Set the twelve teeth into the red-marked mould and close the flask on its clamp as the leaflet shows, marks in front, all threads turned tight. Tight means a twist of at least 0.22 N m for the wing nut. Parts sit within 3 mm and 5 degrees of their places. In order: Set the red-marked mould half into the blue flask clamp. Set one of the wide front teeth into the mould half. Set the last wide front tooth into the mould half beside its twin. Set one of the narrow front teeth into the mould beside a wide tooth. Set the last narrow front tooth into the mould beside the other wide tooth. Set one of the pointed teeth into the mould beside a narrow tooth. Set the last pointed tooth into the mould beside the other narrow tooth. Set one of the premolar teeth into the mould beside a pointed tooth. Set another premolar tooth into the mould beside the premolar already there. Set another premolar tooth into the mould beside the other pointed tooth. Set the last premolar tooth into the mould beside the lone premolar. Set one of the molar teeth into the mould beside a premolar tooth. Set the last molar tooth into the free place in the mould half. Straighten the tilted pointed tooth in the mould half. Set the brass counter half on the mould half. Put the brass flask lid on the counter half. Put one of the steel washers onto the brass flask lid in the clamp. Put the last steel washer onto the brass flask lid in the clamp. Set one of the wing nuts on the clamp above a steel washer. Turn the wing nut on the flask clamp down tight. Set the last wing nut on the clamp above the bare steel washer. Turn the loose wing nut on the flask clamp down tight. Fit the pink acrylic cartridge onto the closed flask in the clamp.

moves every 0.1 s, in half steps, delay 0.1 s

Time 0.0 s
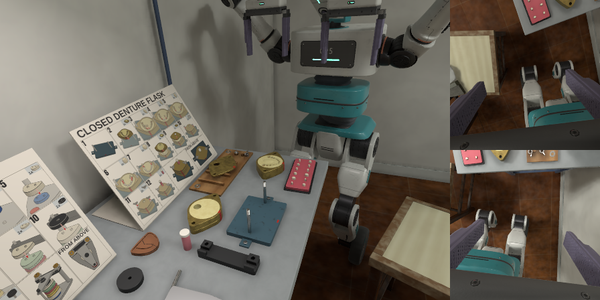C527 R531543505500600500419500559128e506491574 L585547464500600500420500559128e659494456

hold
L504506490
L513518475
L524534453
L533548430
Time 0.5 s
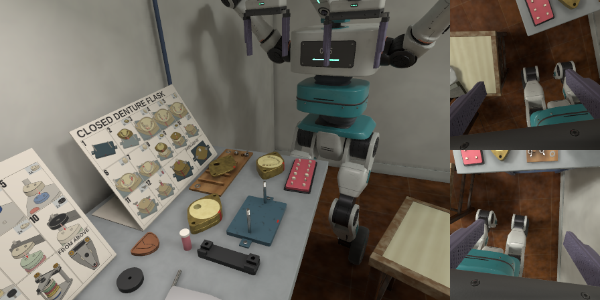C527 R531543505500600500419500559128e506491574 L588551458500600500420500559128e662497453

L540558412e543544472
L545564404e545546474
L547566402e543550474
L549566400498498500500e539550478
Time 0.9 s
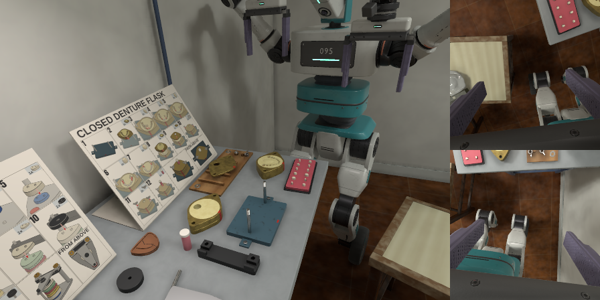C527 R531542505500600500419500559128e506491575 L598565438500600501420500560128e672508446

L545562406e533548482
L540558414e525540485
L533546432e516528491
L522530453
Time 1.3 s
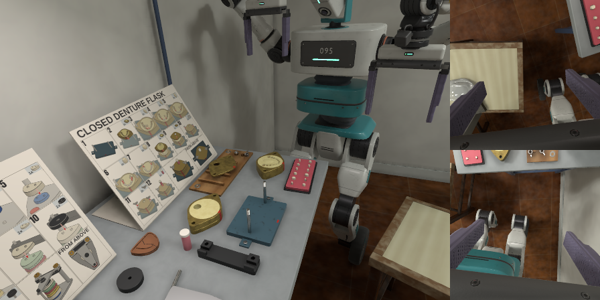C527 R531543505500600500419500559128e506491575 L607578418500600500419500559128e678517443

L511516475
hold
hold
L500498500
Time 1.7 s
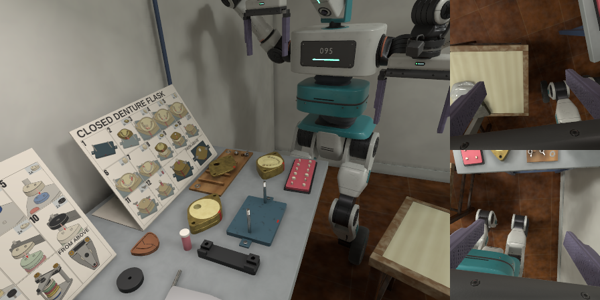C527 R531542505500600500419500559128e506491574 L608580416500600500419500559128e679518443

hold
B501500500
B510500501
B525500502
B539500504
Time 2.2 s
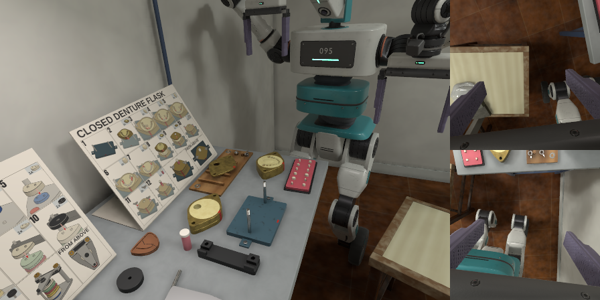C527 R528542500499600499419500559128e503491570 L605579411500600499419500558128e676518439

B549500505
B553500505
B551500504
B543500504
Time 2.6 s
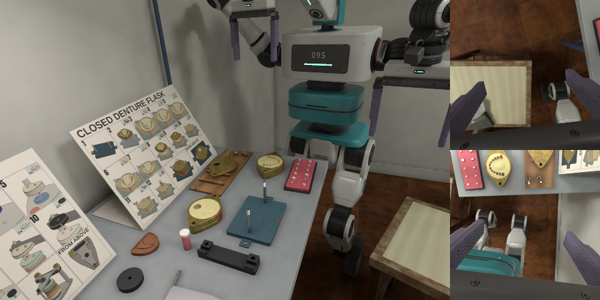C527 R516543482500600500418500558128e489491551 L595580394500600500418500557128e665518422

B530500503
B514500501
B503501495
B498501484
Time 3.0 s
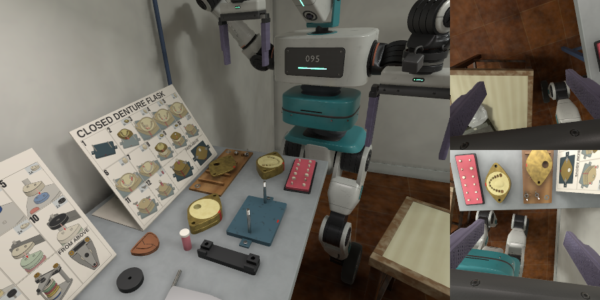C527 R511542476500600500419500558128e484491543 L589580387500600500418500558128e659518415

B499500470
L496500500 B500499456
R496500502 B501500445
B501500436
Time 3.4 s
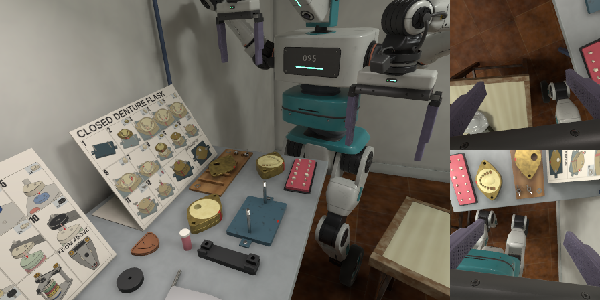C527 R505543486500600500426500568128e488491557 L572580388500600500426500567128e645518407

L500500500 B501500431
L498500500 B500500429
B500500429
B501500433
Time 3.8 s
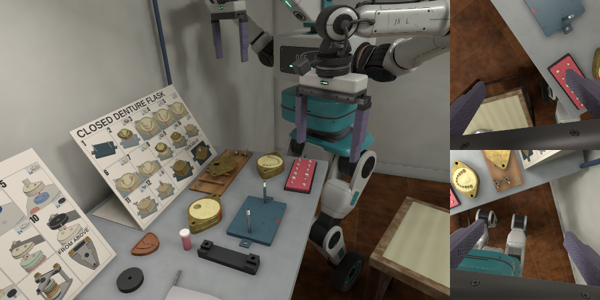C527 R499542505500600500443500582128e497491579 L543580395500600500442500582128e618518398

B501500440
B500500450
B500500462
L502500500 B500500476
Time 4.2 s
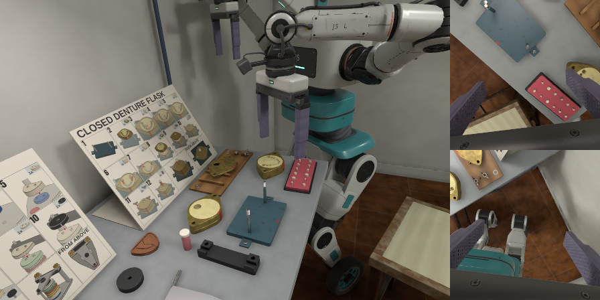C527 R497542521500600500457500590128e506491593 L522579405500600500457500590128e597518395

R500500498 L502502498 B500500490
L502500496
L502500498
R500500498
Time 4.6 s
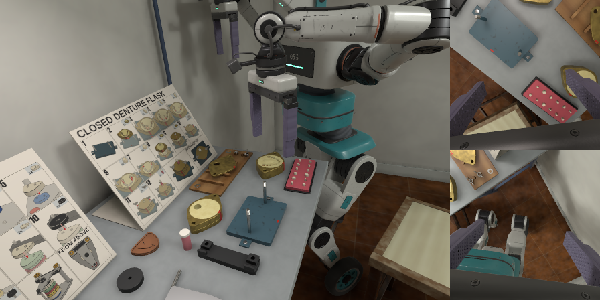C527 R497542521500600500458500591128e508491594 L521580405500600500457500591128e595518395

hold
hold
hold
R500500504 L502488510500496500500
R500500510 L503478524500488500476
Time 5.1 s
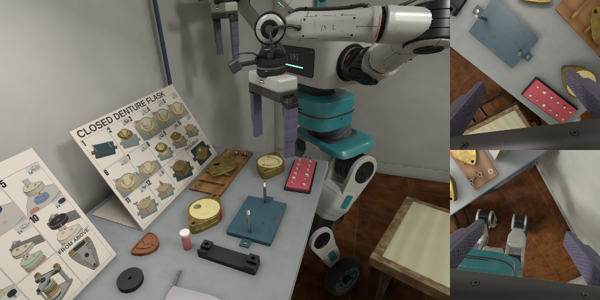C527 R497542521500600500458500591128e508491594 L521579405500600500457500590128e595518395

R499500520 L503480558500472500500
R499500528 L506488590500458500500
R496500536 L509498609500448500500e485464521
R498500542 L510510617502444500500e479460527
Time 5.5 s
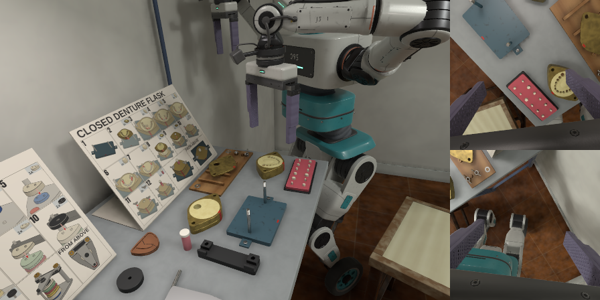C527 R496542527500600500458500591128e508493599 L522576424500600499432501573110e593512398

R498500546 L511538609502448500500e473470525
R496500548 L508568592502456500500e463484518
R496500544 L505594568504466500500e457500510
R498500542 L504610546504478500500e456514504
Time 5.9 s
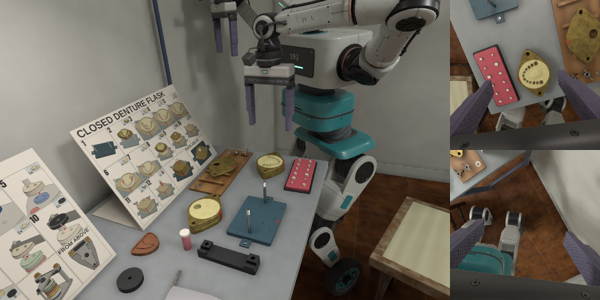C527 R496542536500600500458500591128e509496608 L524586442500600498413501549104e585507403

R498500536 L503610526502488500500e456536492
R498500532 L501598514502494500500e461550484
R499500522 L500572506
R499500512 L500544502
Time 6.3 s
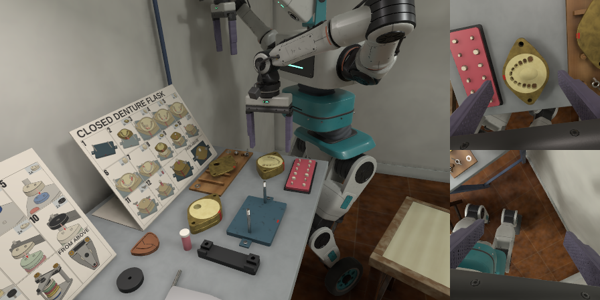C527 R495542543500600500458500591128e510500614 L525609448501600500409501541104e576515401

R500500506 L500520500
L500506500
hold
hold
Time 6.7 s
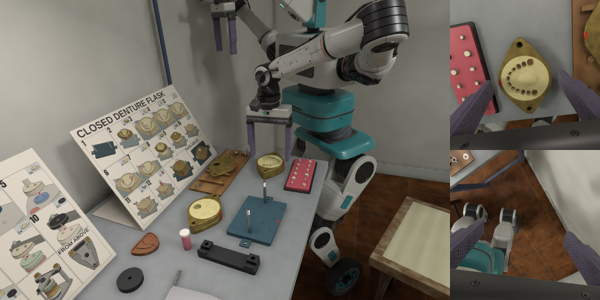C527 R495542545500600500458500591128e510500614 L525613448500600500409500541104e576516401

L500512500e498516492
L500524500e493530488
L500532498500498500500e490528490
L500534500
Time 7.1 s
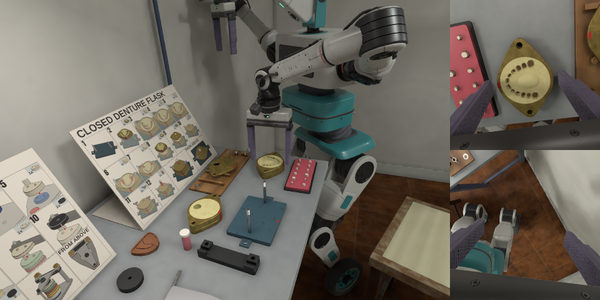C527 R495542545500600500458500591128e510500614 L525618448500600500409500541104e574521399

L500526500
L500518500500500500460
L500508500500500500460
L500502500500500500460
